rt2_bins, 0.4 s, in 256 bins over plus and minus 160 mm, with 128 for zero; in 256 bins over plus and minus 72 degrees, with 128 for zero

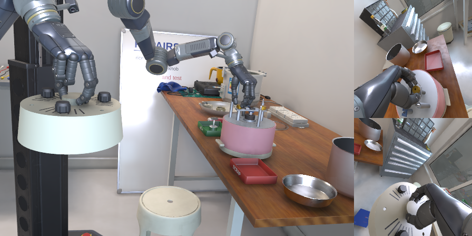R 408 -267 306, 0 0 -100, 99 15 0, 32, tips 14 23 124, 23 70 125, 6 71 125, -10 43 56, -22 42 51. L 445 456 193, -1 1 -100, -97 24 1, 20, tips 15 -29 124, 24 -65 125, 6 -65 125, -10 -41 59, -21 -39 54. Base. Camera 927 -674 460, -53 80 -28, 81 58 9

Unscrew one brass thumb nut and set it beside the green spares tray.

0 128 128 128 128 128 128 211 128 128 128 128 128 128 128 128 128 128 128 128 128 128 128 128 129 128 127 128 44 199 128 128 128 128 128 128 128 127 128 128 128 131 128 128 130 128 128 128
